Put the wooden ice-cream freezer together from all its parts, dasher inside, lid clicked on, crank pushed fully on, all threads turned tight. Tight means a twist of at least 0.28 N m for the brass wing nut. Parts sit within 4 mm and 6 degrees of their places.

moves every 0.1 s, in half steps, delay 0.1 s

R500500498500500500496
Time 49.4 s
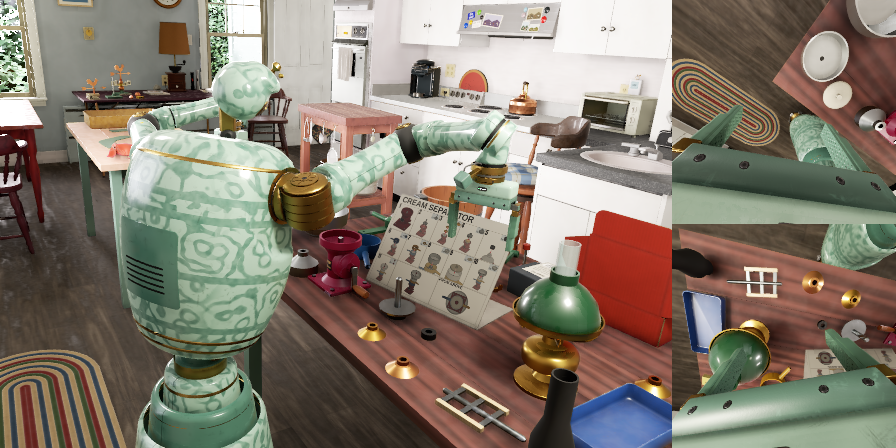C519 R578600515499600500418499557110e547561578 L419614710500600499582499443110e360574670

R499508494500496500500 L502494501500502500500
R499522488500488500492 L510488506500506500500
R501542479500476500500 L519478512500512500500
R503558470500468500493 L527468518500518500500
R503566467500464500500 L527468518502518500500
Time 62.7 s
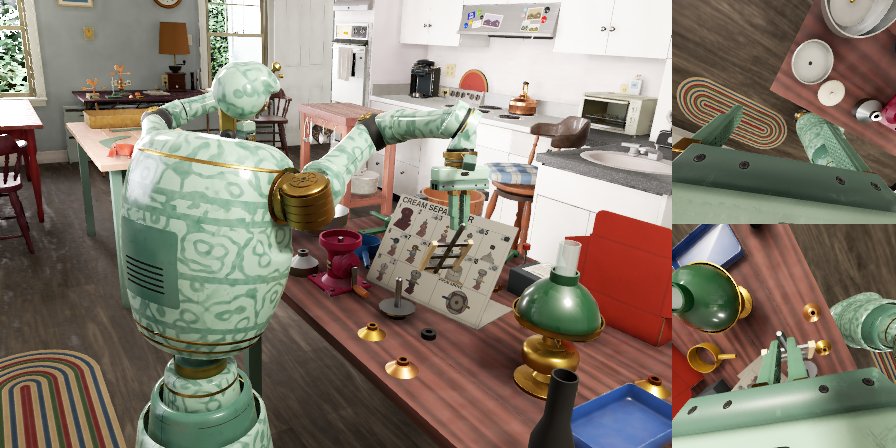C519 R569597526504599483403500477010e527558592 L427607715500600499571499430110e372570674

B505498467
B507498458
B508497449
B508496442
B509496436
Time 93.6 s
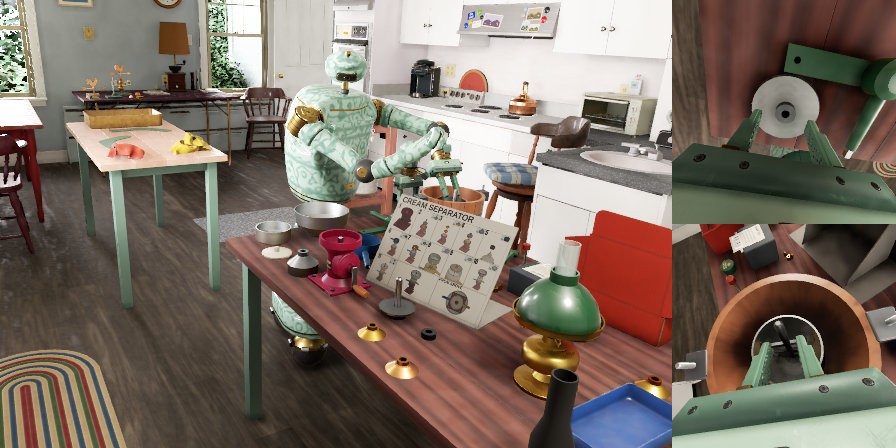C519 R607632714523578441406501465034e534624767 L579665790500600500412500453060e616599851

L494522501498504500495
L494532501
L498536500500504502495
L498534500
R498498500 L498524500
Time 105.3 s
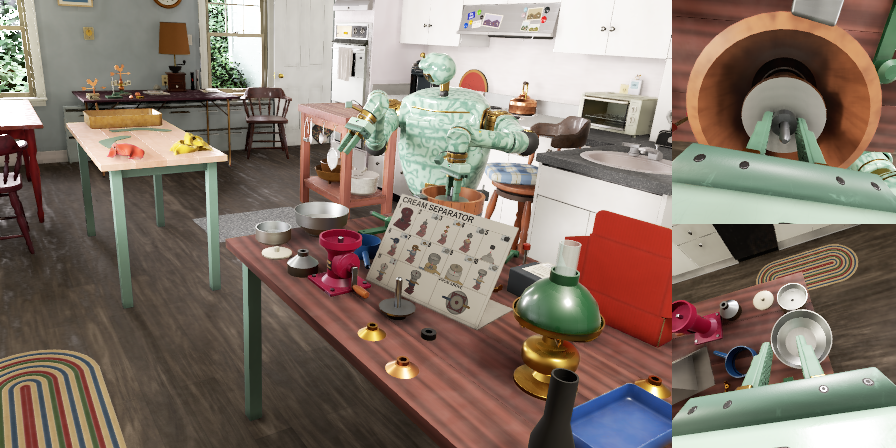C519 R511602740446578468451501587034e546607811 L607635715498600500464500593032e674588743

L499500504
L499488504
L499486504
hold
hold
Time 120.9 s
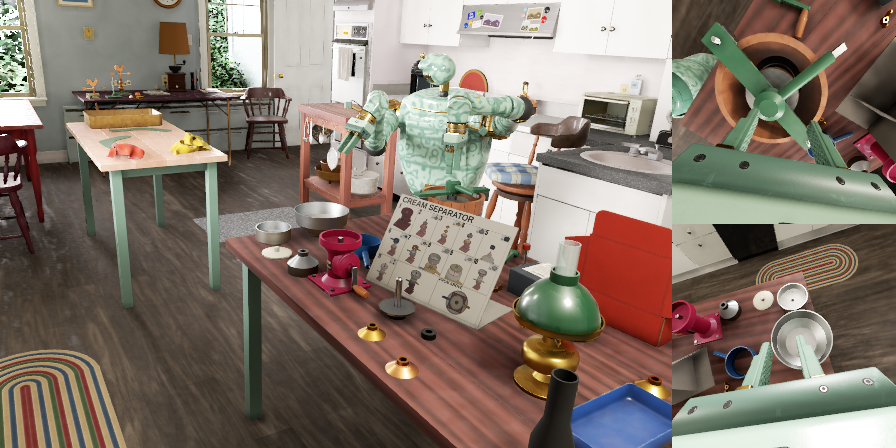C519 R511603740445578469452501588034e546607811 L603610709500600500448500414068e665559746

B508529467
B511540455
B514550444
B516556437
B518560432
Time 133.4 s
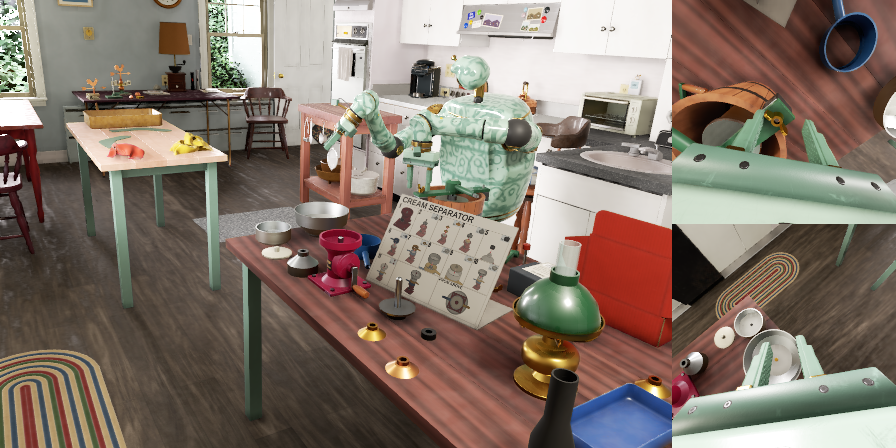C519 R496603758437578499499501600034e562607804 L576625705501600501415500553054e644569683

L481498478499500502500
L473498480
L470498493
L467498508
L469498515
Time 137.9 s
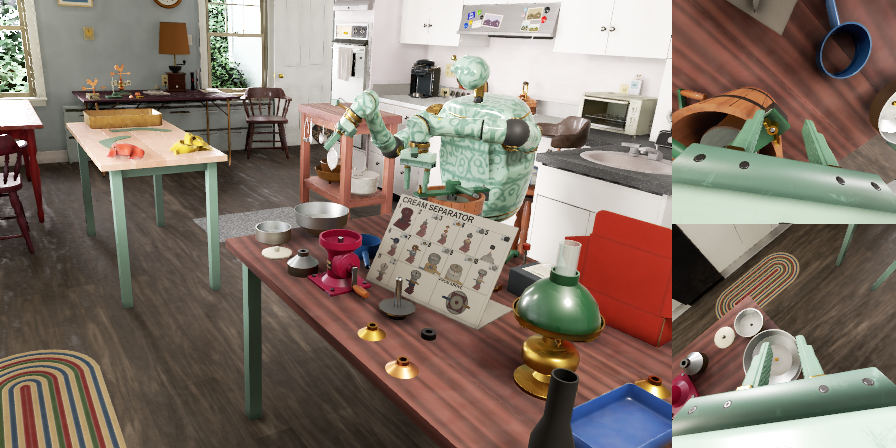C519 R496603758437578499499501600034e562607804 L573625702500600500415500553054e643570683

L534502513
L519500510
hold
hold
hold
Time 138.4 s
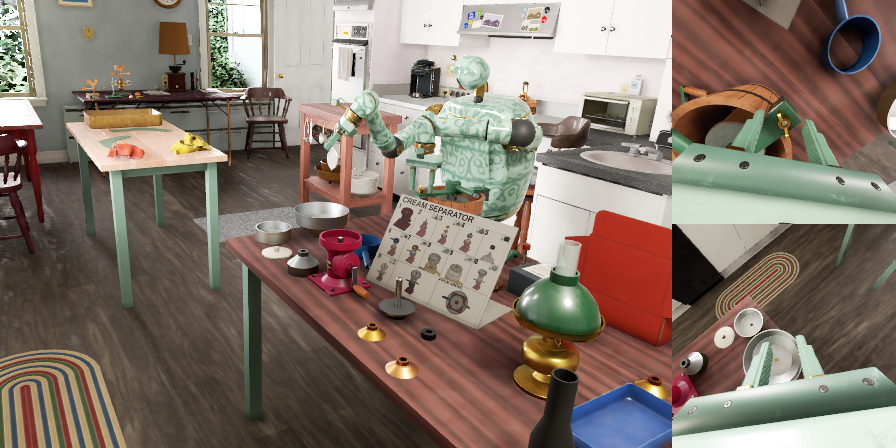C519 R496603758437578499499501600034e562607804 L578626704500600500415500553054e647569682

hold
hold
L502500500500502500500
L502502500500502500460
L502500500500502500460
L500500500500500500462
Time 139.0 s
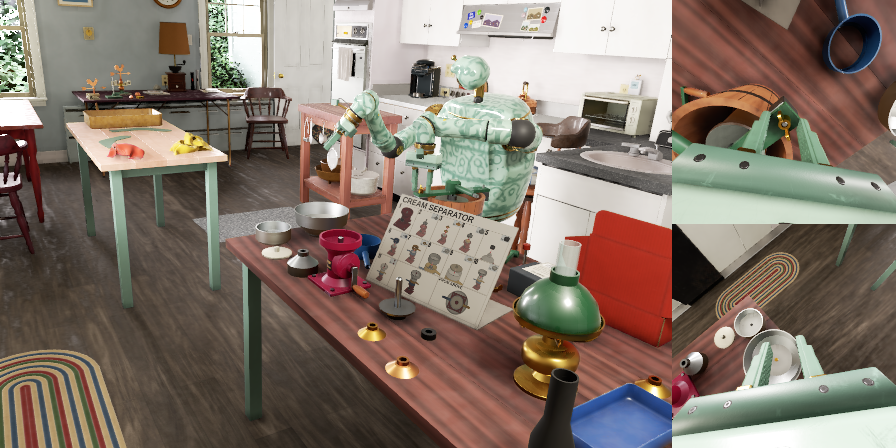C519 R496603758437578499499501600034e562607804 L578626704500600500416500554016e647570681

hold
hold
hold
L500498500500508500500
L500498500500542500500
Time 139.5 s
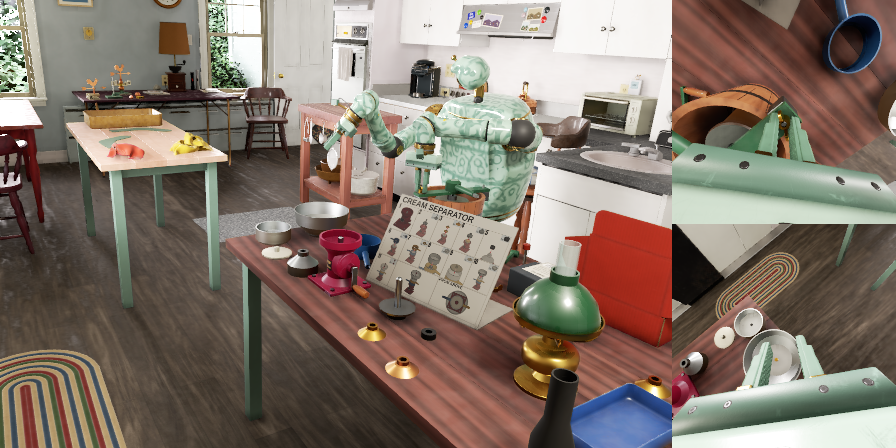C519 R496603758437578499499501600034e562607804 L578626704500600500417500556015e647570681

L500498500500580500500e497526497
L500498500500596500500
L500498500500600500500
L500498500500602498500
L500498500500600498500
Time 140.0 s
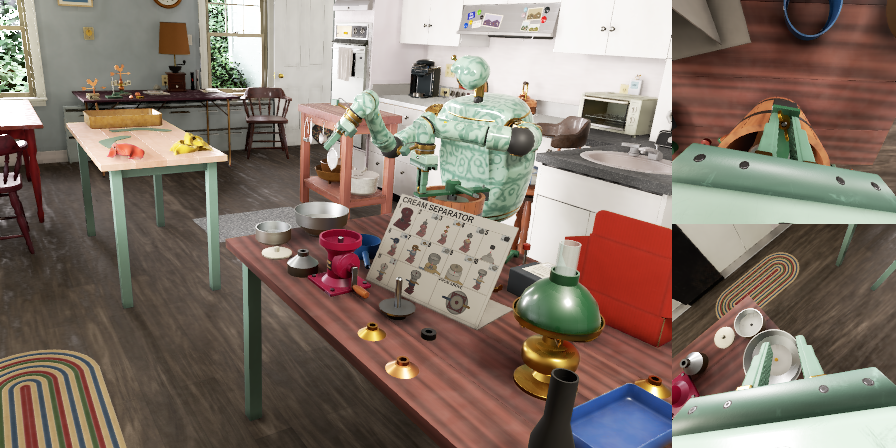C519 R496603758437578499499501600034e562607804 L578626704500600501486499599015e646577681

L500498500498600499500
L500500500498600500500
L500500500498600500500e492534502
L500500500498600499500
L500500500498600499500
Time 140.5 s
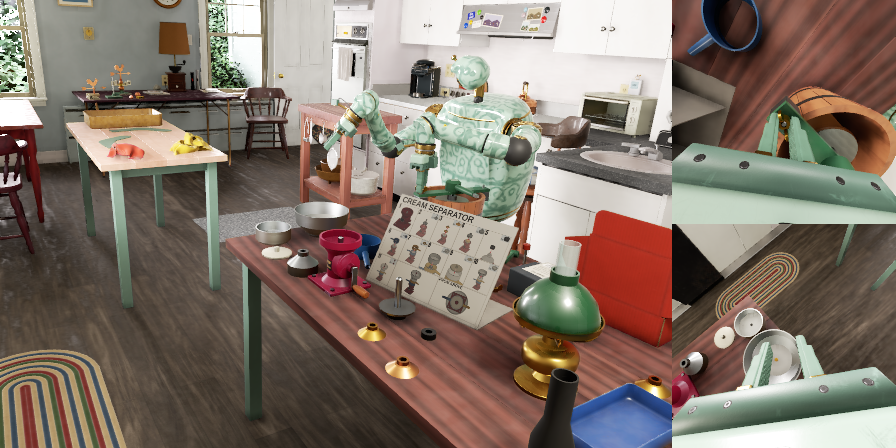C519 R496603758437578499499501600034e562607804 L578626704500600501571500570015e645585681

L500500500498600500500
L500500500498600500500
L500500500498602499500e491532506
L500500500498600499500
L500500500498600500500e493516504
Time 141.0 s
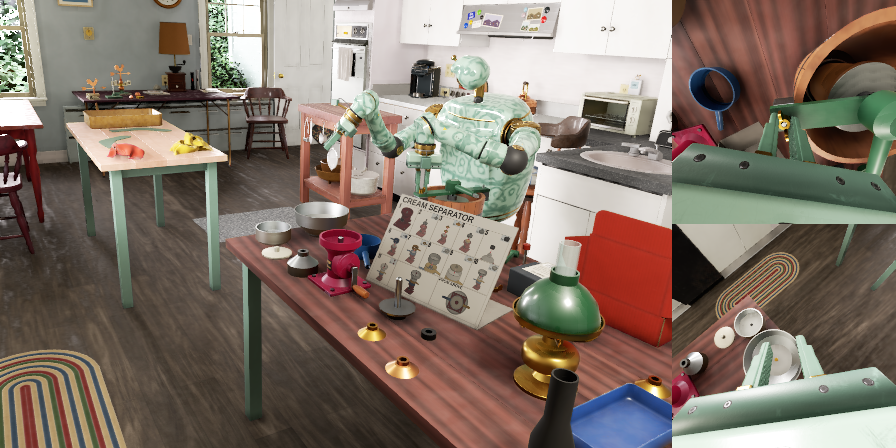C519 R496603758437578499499501600034e562607804 L578626703500600501599500484015e644592682

L500500500498600500500e498502500
L500500500498602499500e498498500
L500500500498600499500e497504503
L500500500498594500500e498502500
L500500500498562500500
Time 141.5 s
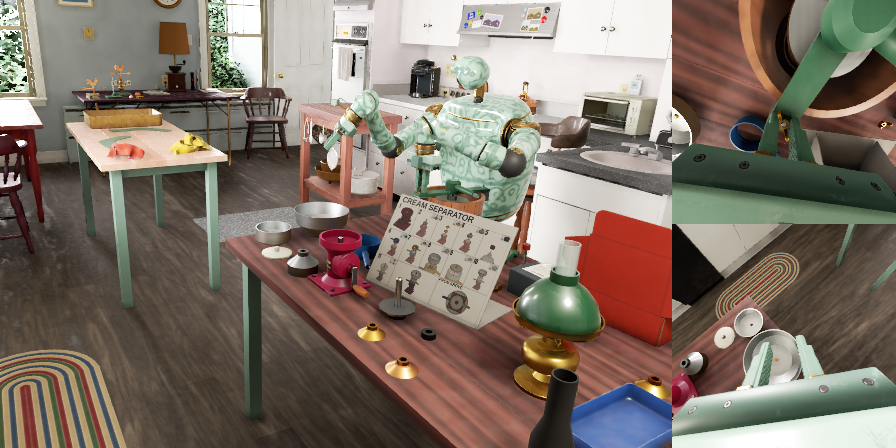C519 R497603758437578499499501600034e561607804 L578626703500600501549501413015e643593682

L500500500498526500500
hold
hold
hold
L498500500498506500525
hold
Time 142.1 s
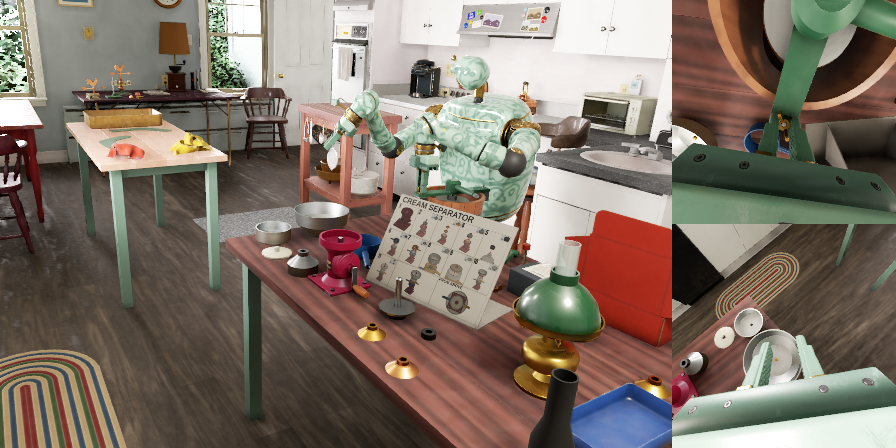C519 R497603758437578499499501600034e561607804 L578626703500600501540501408027e643593682

hold
L502498501
L502490501
L502474501
L502458500500494500500e503452495
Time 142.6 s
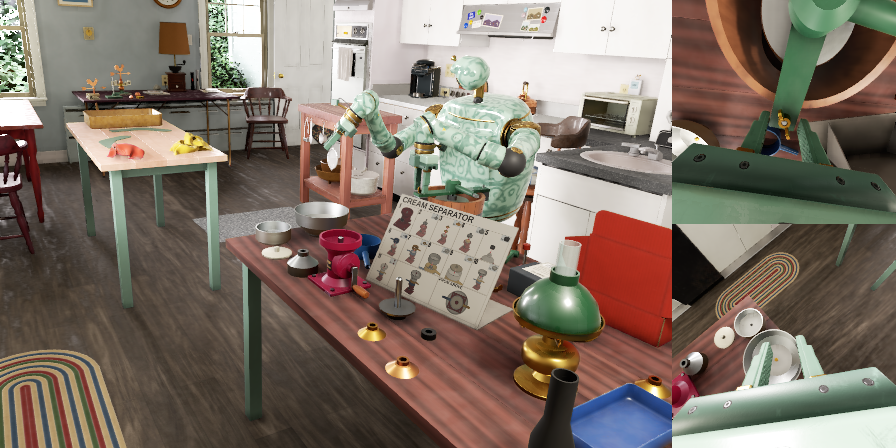C519 R496603758437578499499501600034e561607804 L578624703500600500538500408040e643591682

L502444500500484500500
L505444497500476500500
L508454492500468500500
L512472483500464500500
L515490476500464502500
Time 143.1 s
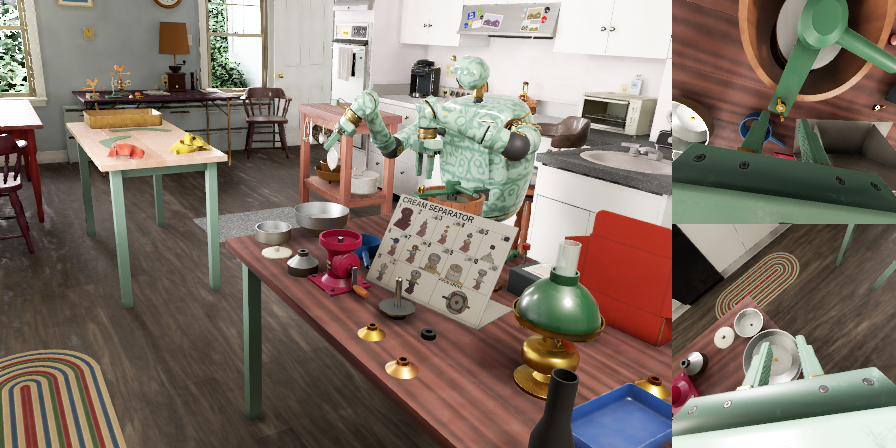C519 R496603758437578499499501600034e561607804 L579612701500600500559500419040e645578681

L519504469500464502500
L524518464500464500500
L527528459500464500500
L528534454500462500500
L528534454500462500500
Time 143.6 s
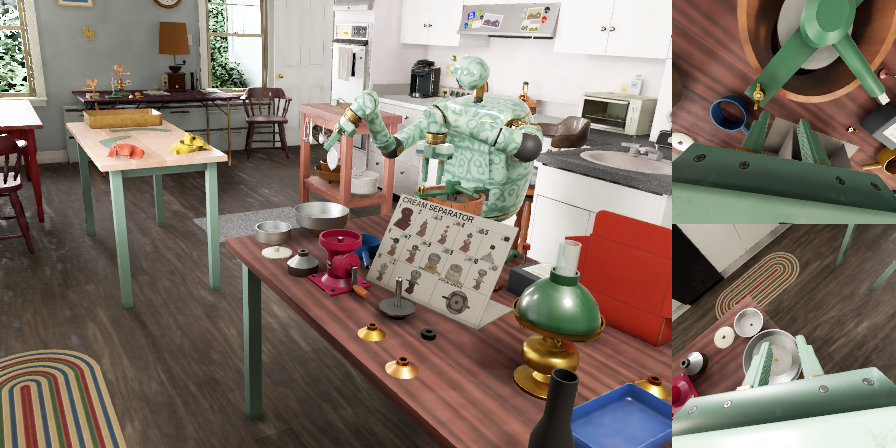C519 R496603758437578499499501600034e561607804 L586618691500600500583501444040e654580677

L530534454500464500500
L531534456500464500500
L528534454500464500500
L528534454500464500500
L528534454500462500500
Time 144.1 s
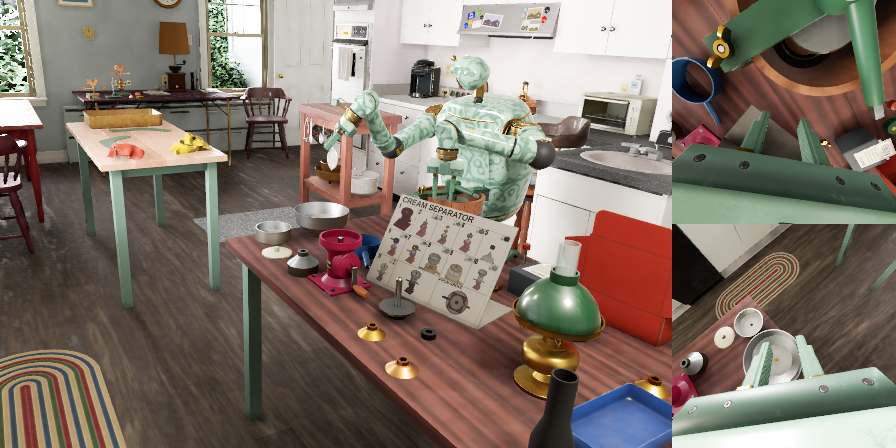C519 R496603758437578499499501600034e561607804 L593627678500600501597500476040e665585675

L529532456500462500500
L528534454500462500500
L528534454500464500503
L529534456500464500500
L530532454498462500500
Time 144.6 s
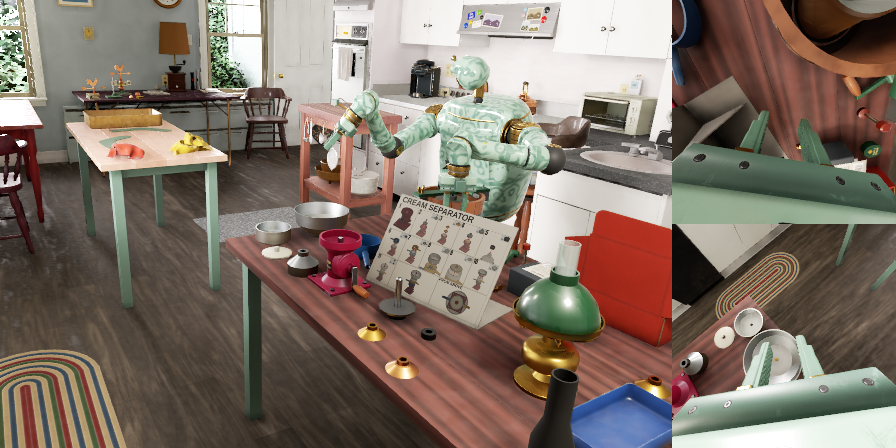C519 R496603758437578499499501600034e561607804 L601637666500600501599500511043e672588675

L528534454498462500500
L528534454500462500500
L529534456500464500500
L528532454500464500500
L529532456500464500500
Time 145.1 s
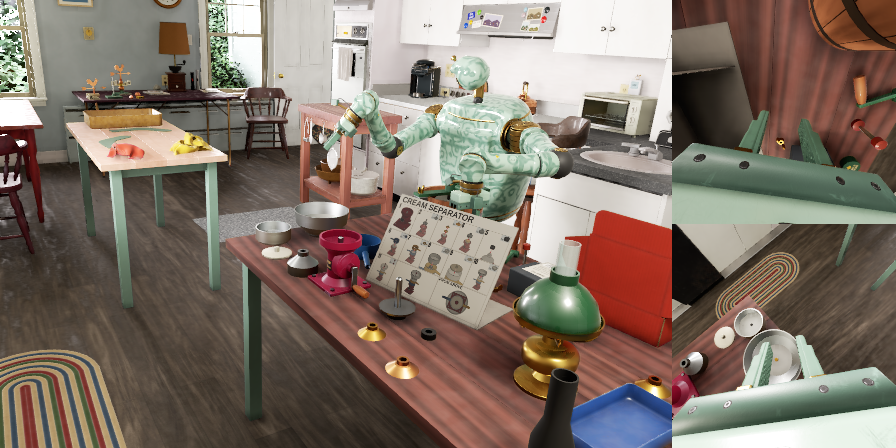C519 R496603758437578499499501600034e561607804 L609646653500600501590500545043e678591675

L528534454500462500500
L530534454500462500500
L528532454498464500500
L529532456498464500500
L529534456500462500500
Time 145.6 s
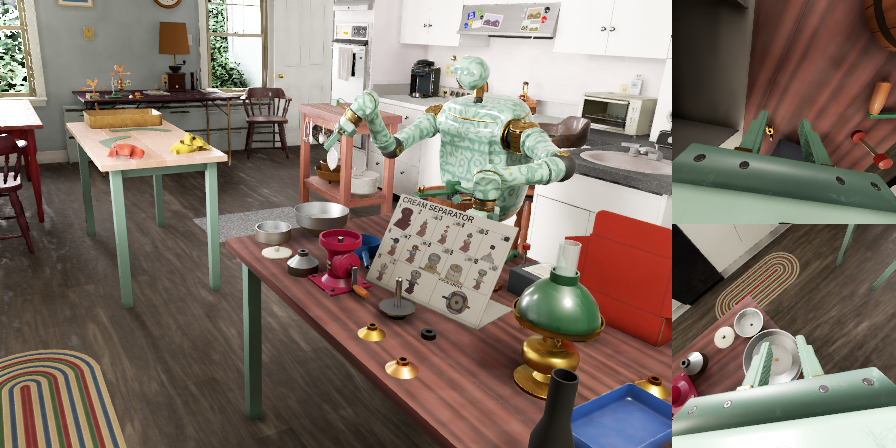C519 R496603758437578499499501600034e561607804 L617656641500600500569500573043e680594675

L529534456500464500500
L527532455498464500500
L528534454498462500500
L525530459500466500500
L521524468500474500500
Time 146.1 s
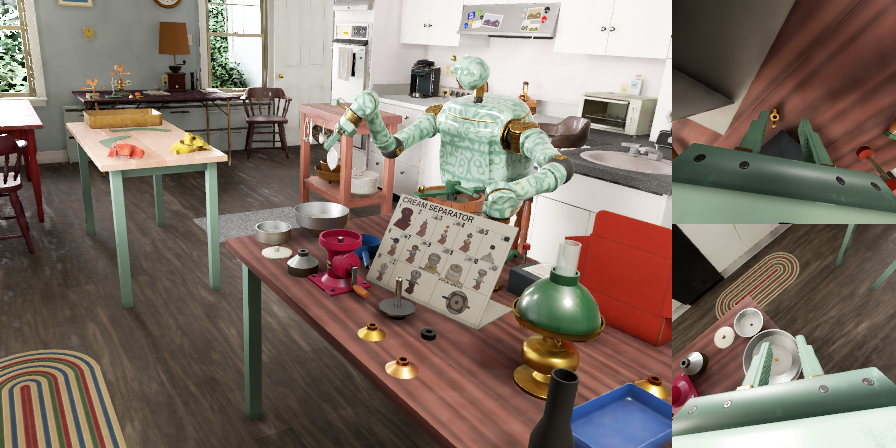C519 R497603758437578499499501600034e561607804 L624665629500600501540499592043e678597675

L512514479498482500500
L506504490
hold
hold
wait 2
L502512501
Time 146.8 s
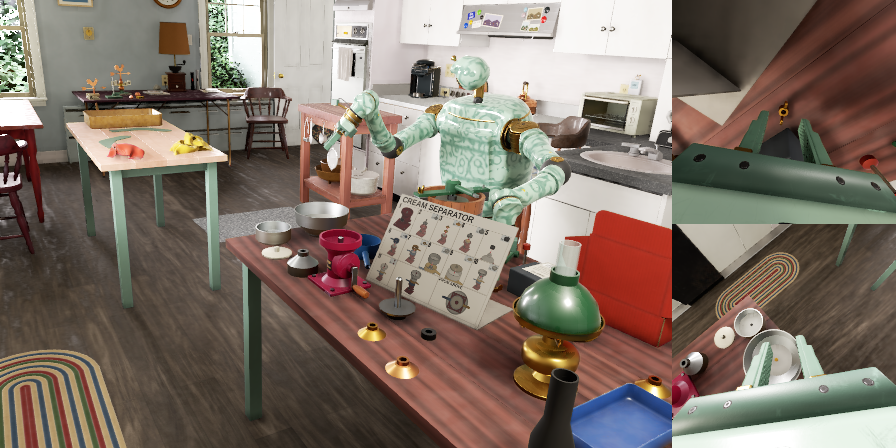C519 R496603758437578499499501600034e561607804 L626667626500600500533500594043e677598675

L504526499500500500497
L504538499
L500542500
L500538502500500500495
L500528500
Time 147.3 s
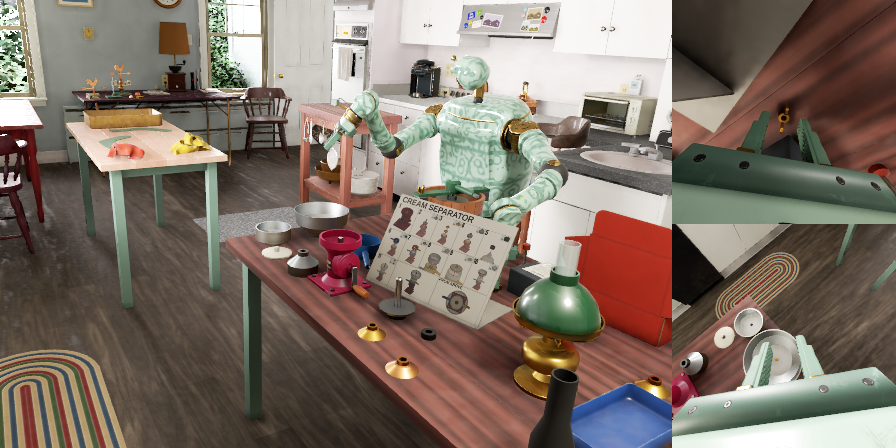C519 R496603758437578499499501600034e561607804 L626676626500600500533500594035e674602676

L500516500
hold
hold
L502500501500500500465
hold
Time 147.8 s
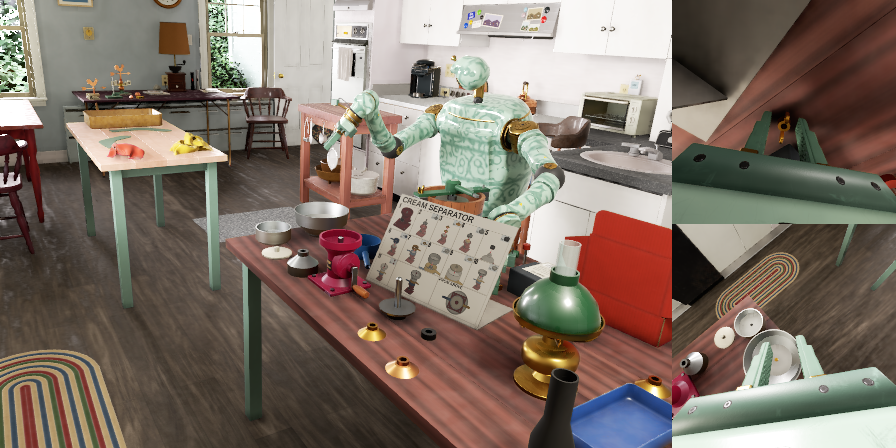C519 R496603758437578499499501600034e561607804 L626679626500600500533500594020e673603677

hold
hold
L500492500
L500478500
L493466514
L480462539500496500500e523474495
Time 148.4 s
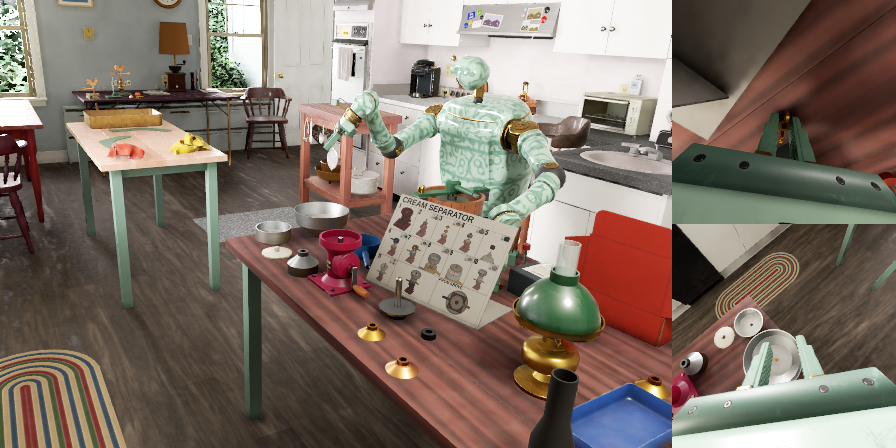C519 R496603758437578499499501600034e561607804 L626676626500600500533500594016e675601676

L467468563500492500500
L461476581500490500500
L459484588502490500500
L459486588502492500500
L466488574502492500500
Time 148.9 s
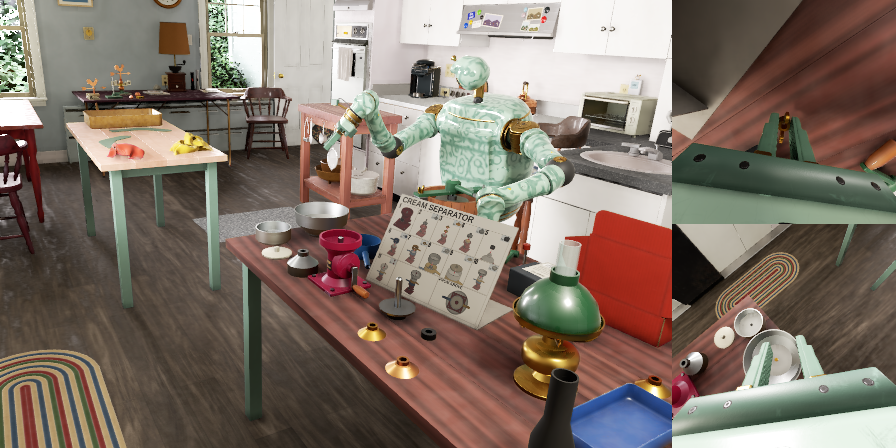C519 R496603758437578499499501600034e561607804 L617670645500600500526500597016e680597675

L477492551
L486496528
L494498512
hold
hold
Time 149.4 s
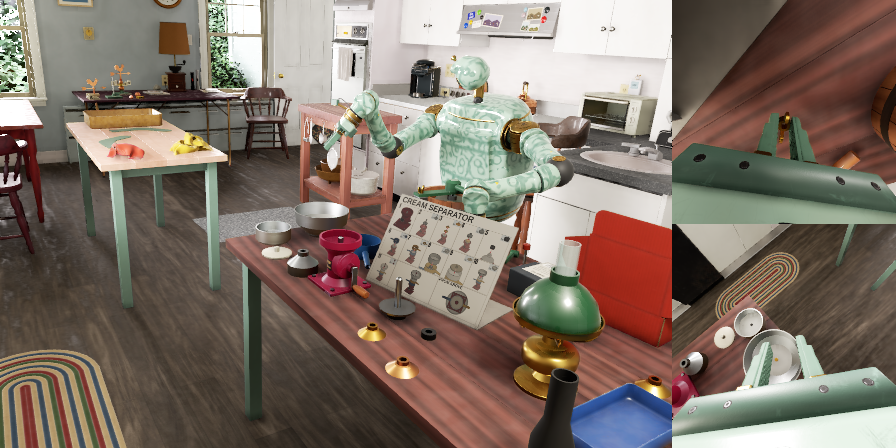C519 R496603758437578499499501600034e561607804 L612668654500600501523499597016e679597675

R502494501e509496494 L502494500
R502480501e525484484 L500482502499498502500e505490503
R503462503e538464477 L500466502e504482507
R505450503499500502500e540448478 L502452501e502476510
R504442501e539438481 L502442501e500470510
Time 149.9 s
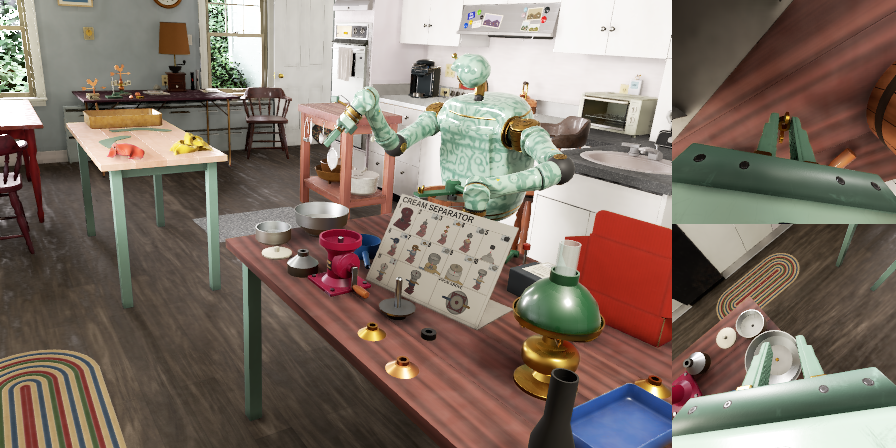C519 R497597758437578498499501600034e568600800 L612663654499600500522500598016e680593677

R502446501e532436487 L500446502e500468510
R500456502e523442495 L500458500e498468509
R500460500e520442497 L500458500e496466509
R500458500e516442500 L500458502e498466509
R500458502e513444503 L500458502e496466509
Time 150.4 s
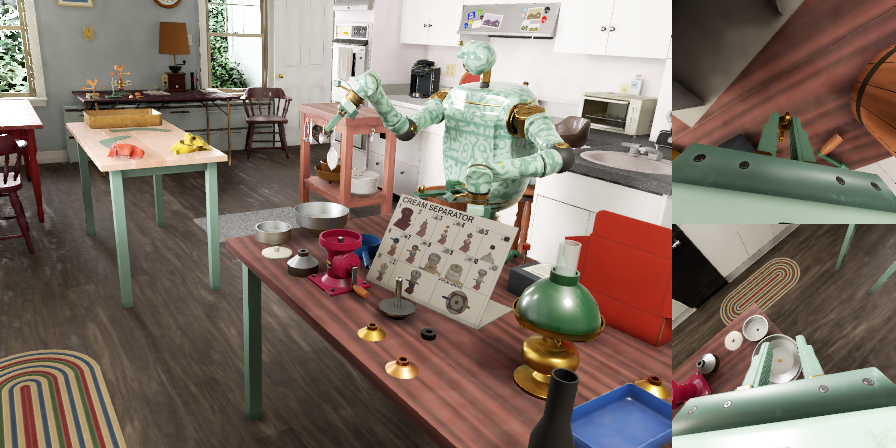C519 R497584758437577498499502600034e574584798 L612650654499600500522500598016e679584679

R500458502e509442504 L500458502e496468509
R500462500e508444506 L500460500e496470511
R500472500500500500500e508450506 L500472500e493472512
R498490500e505472505 L500486502e495488505
L500496502e496502501
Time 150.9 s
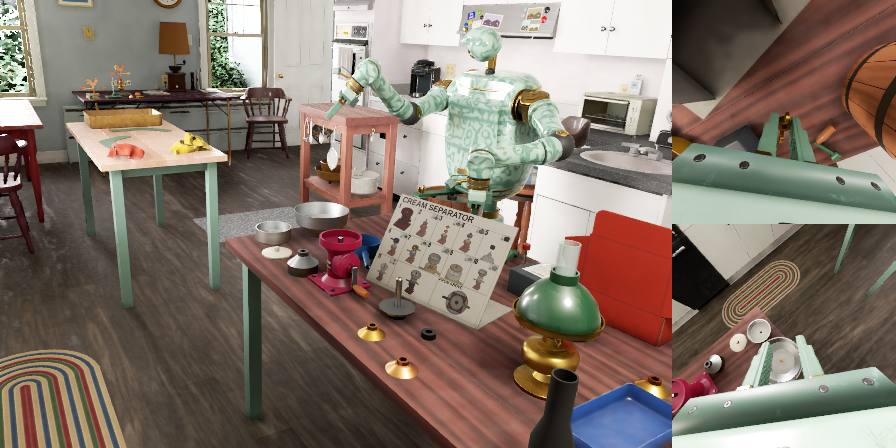C519 R497575758437578498499501600034e577571800 L612640654499600500522500598016e678577682

L502502500500500498500
R500494500500500500500
hold
hold
B497502504
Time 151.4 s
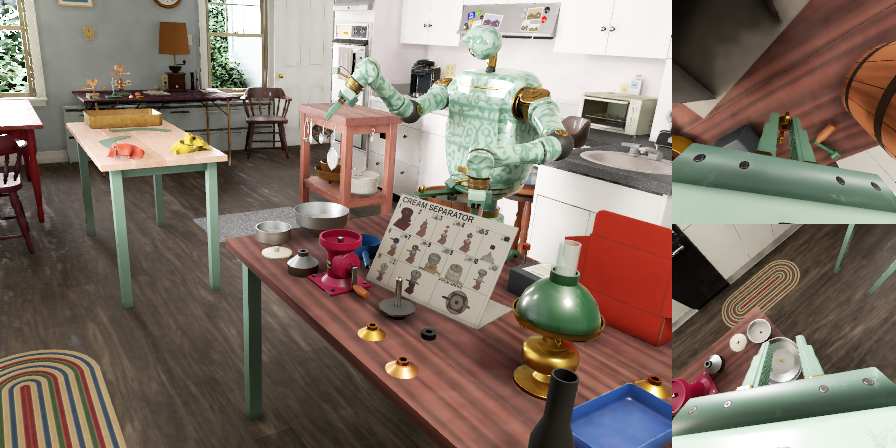C519 R496575758437578499499501600034e577571799 L612641654500600500522500598016e678578682

B489506511
B478510521
L506496501500500502500 B469514530
R511492502 B462518538
B458520542
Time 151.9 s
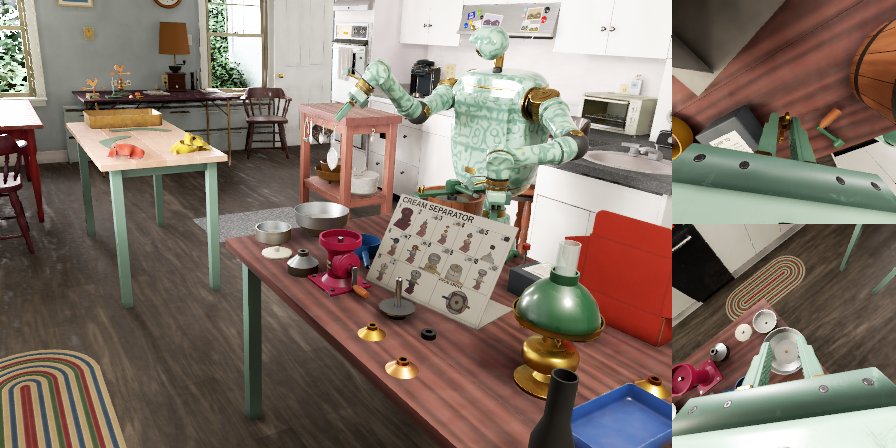C519 R512575747437578494492501600034e592571793 L635641652500600500515500599016e703578685

B455521544
B457520542
B460519539
B467516533
B475512525
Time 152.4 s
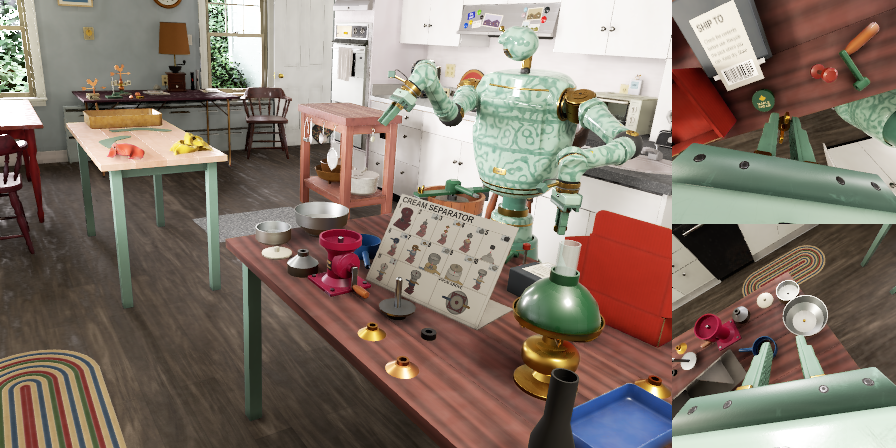C519 R551575728439578484477501597034e621571786 L687641653500600500500500600016e747578696

B485507515
hold
hold
hold
hold
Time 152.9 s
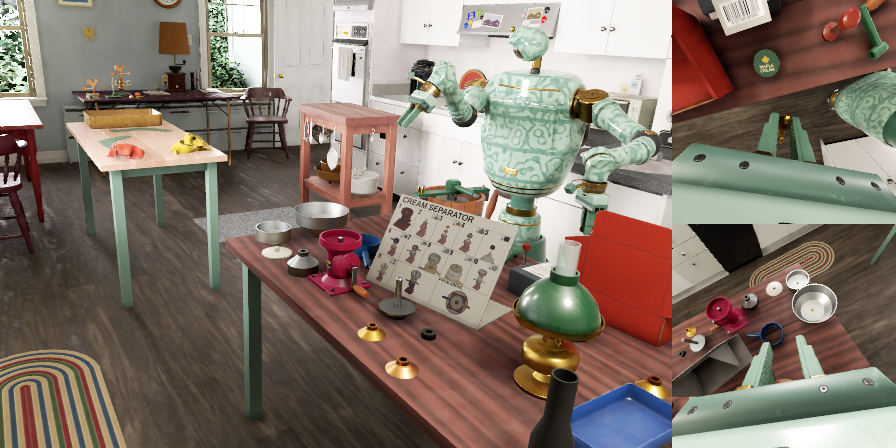C519 R559575724440578482473501596034e626571785 L698641654500600500496500600016e754578698

hold
hold
hold
hold
hold
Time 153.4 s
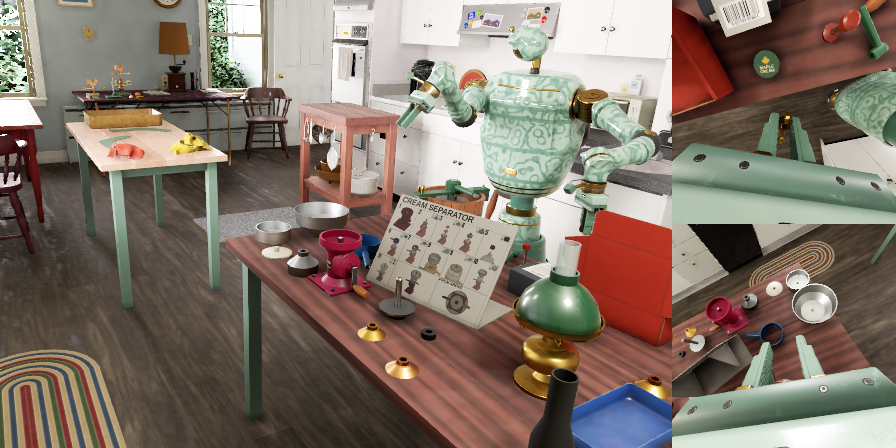C519 R559575724440578482473501596034e626571785 L698641654500600500496500600016e754578698

L491494512500498500500
L478488528
L458480549500494500500
L443474566500492500500
L434470577500492500500
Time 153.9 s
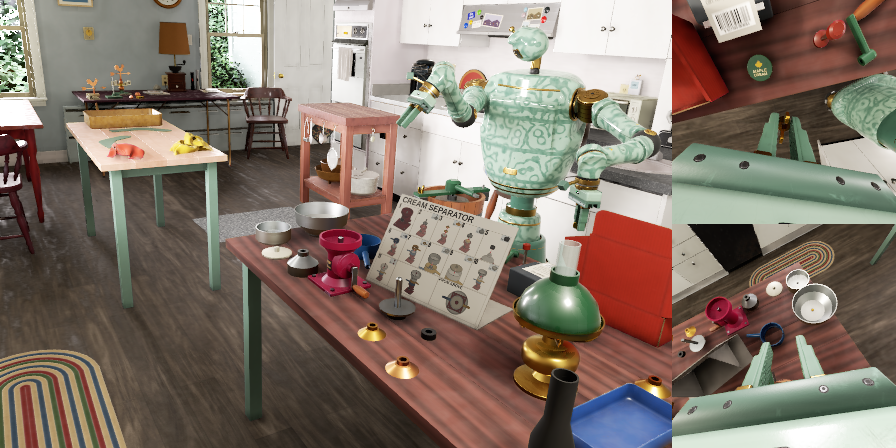C519 R559575724440578482473501596034e626571785 L691638661500600500492500600016e753577698

L430468580500492500500
L431468582500490500500
L431468582502490500500
L430466580502490500500
L430466580500490500500
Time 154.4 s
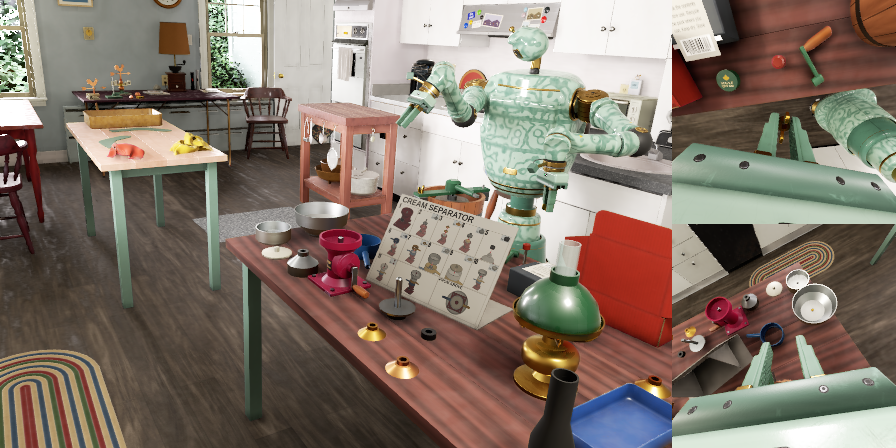C519 R560575724440578482473501596034e626571785 L673630683500600500484500599016e741575696

L432468579500490500500
L432468579500490502500
L431468582500492502500
L430468580500492500500
L430468580500490500500
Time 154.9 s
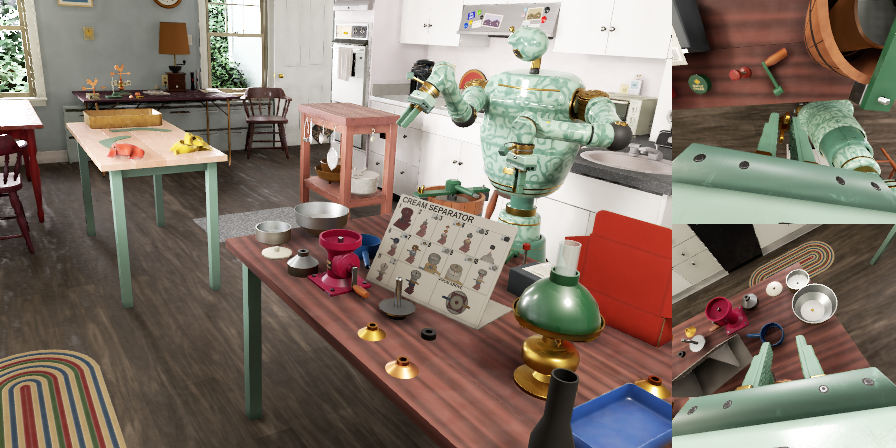C519 R559575724440578482473501596034e626571785 L654621704500600500475500597016e723569697

L430470580500490502500
L434478577500490502500
L440488571500490500500e431492530
L461508546500492500500
L484524520
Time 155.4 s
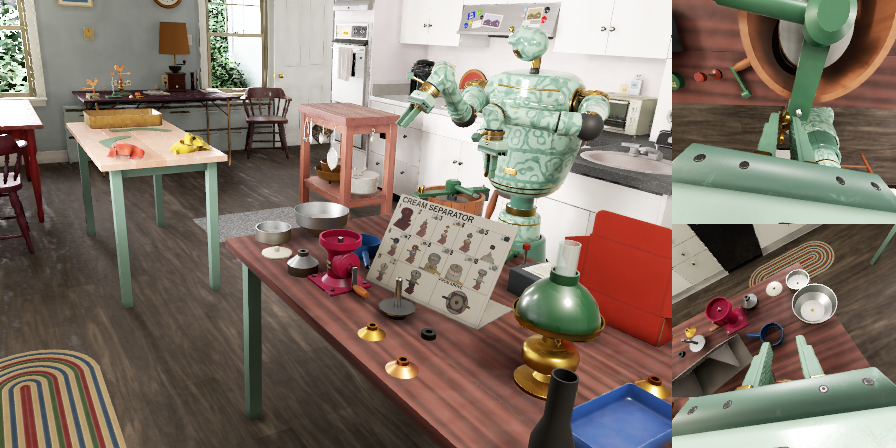C519 R559575724440578482473501596034e626571785 L636616724501600500466501594016e704566704

L499520504500498502500
hold
hold
hold
hold
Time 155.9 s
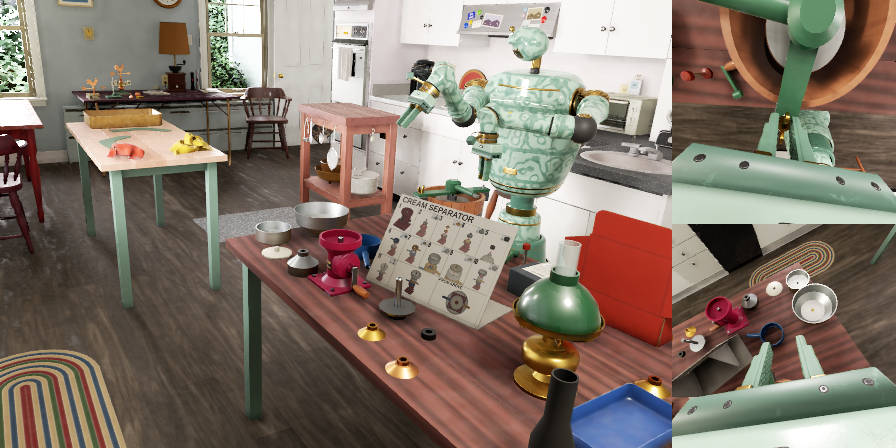C519 R559575724440578482473501596034e626571785 L635619725500600500465500594016e704567704

hold
L505508505502500500500
L510516510
L509518510502500500500
L506518507
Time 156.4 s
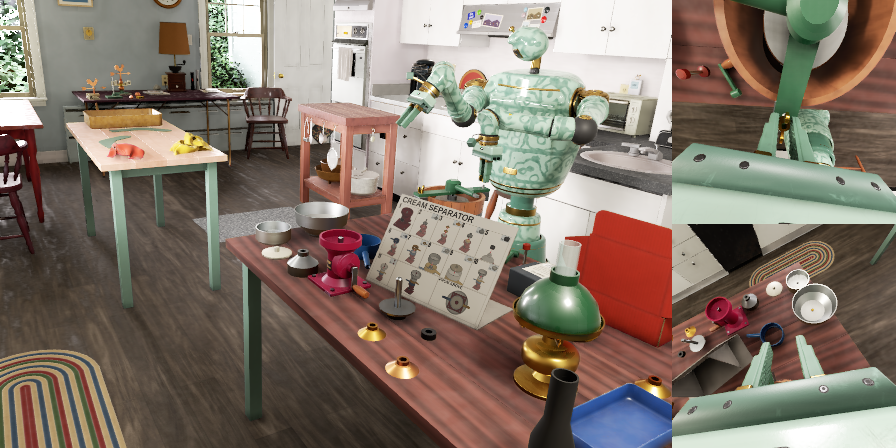C519 R559575724440578482473501596034e626571785 L636622727500600501465499594016e705569704

L501516504
L500514502
L500514502
L502512500500508500500
L500506500500546500500
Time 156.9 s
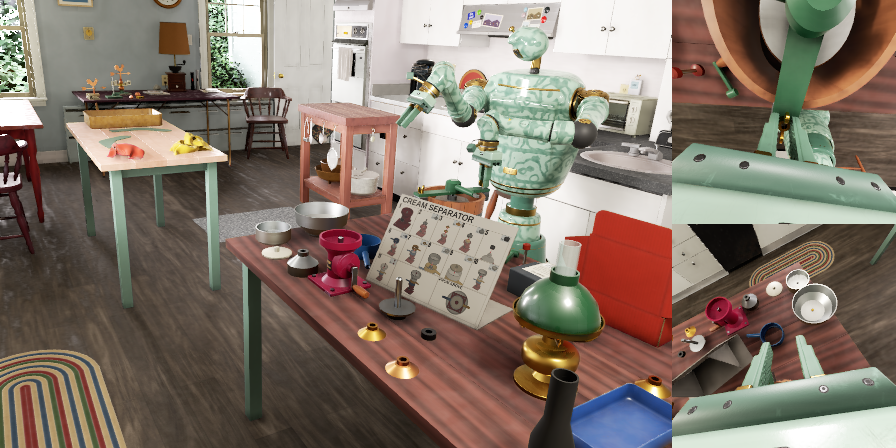C519 R559575724440578482473501596034e626571785 L636626727500600502467499594016e705572704

L500504502500578500500
L500504500500562500500
hold
hold
hold
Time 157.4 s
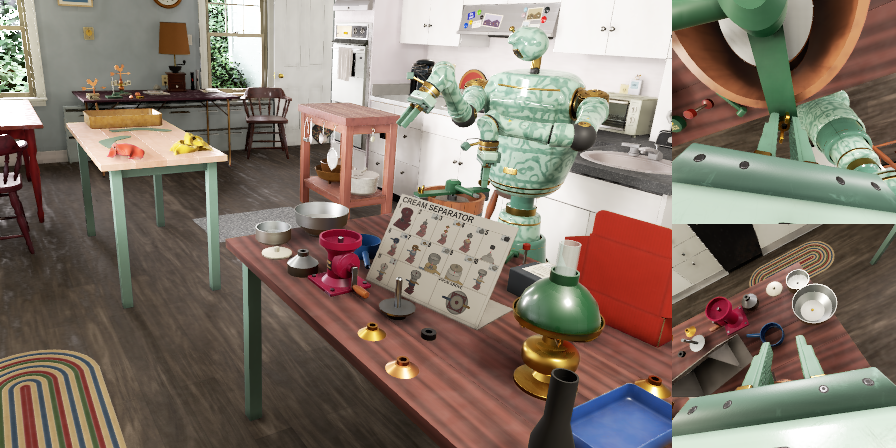C519 R560575724440578482473501596034e626571785 L636626727500600501505499600016e705574705

hold
L502500501500500500538
L502496500
L506490490
L514486482
L523490482
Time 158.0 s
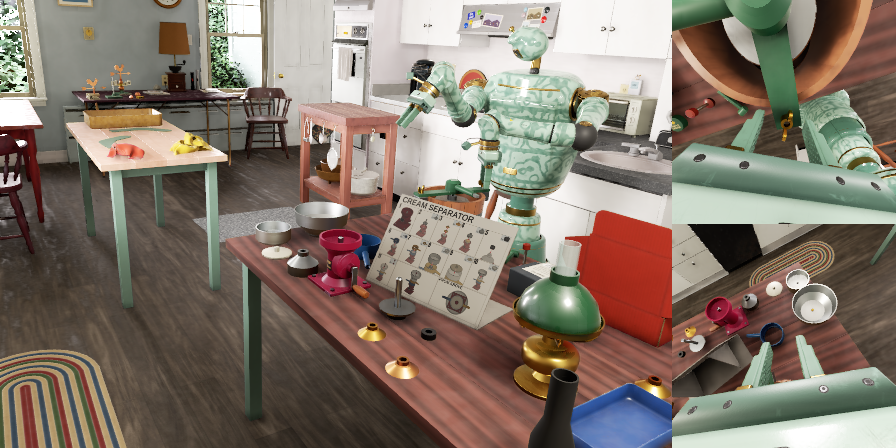C519 R559575724440578482473501596034e626571785 L638624725500600501505499600054e707573704

L529496483
L524498480
L514498472e519508494
L505500468
L496500466
